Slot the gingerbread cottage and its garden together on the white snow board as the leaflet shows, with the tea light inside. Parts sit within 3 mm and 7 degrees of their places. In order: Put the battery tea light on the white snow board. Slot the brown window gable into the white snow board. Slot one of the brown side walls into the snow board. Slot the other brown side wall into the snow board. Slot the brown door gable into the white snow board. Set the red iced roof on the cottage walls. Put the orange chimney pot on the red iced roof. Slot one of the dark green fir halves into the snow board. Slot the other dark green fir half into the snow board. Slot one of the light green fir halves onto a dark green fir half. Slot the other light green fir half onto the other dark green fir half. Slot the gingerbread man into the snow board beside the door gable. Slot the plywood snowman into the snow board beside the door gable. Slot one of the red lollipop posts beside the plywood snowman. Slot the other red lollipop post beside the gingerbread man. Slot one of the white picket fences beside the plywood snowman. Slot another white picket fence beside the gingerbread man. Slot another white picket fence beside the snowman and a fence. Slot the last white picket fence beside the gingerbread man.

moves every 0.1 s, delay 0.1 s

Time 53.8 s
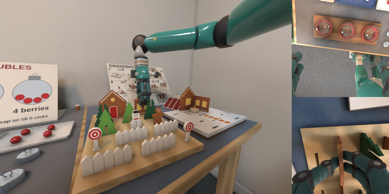C510 R496524354502600495540495408000t500492644i512508646m488508646e567462339 L396468236500600500583500556126t500575645i512426647m488426647e378443171 E466510

R500484500e500490498
R502479500500498500500
R504473500500496500500
R508471500500493500500
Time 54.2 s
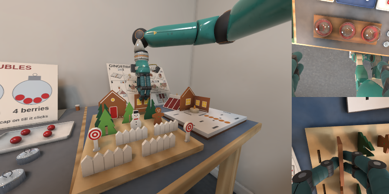C510 R496517354502600495541495409000t500492644i512508646m488508646e567459338 L396468236500600500583500556126t500575645i512426647m488426647e378444171 E466510

R512474500500489499500
R515480499500486499500
R517484499500484500500
R518489499499482500500
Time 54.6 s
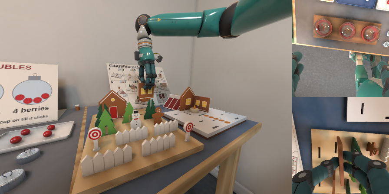C510 R501506354503600496554495416000t500492644i512508646m488508646e571455337 L396468236500600500583500556126t500575645i512426647m488426647e378443171 E466510

R519493500499482499500
R519495500500482499500
R520496500500482500500
R520496499500481500500
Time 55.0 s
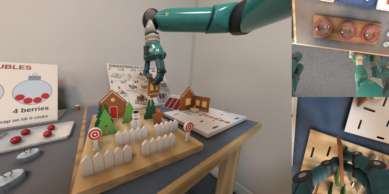C510 R509503353505600497574494433000t500492644i512508646m488508646e577453334 L396468236500600500583500556126t500575645i512426647m488426647e378443171 E466510

R519495499500482499500
R519495499500482499500
R519496500500482500500
R519496500499482500500
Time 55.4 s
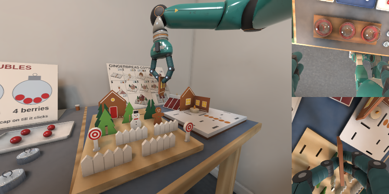C510 R517501353506600498590494457000t500492644i512508646m488508646e584452331 L396468236500600500583500556126t500575645i512426647m488426647e378443171 E466510

R519495499499482499500
R519495499500481499500
R519496499500481500500
R520496499500482500500
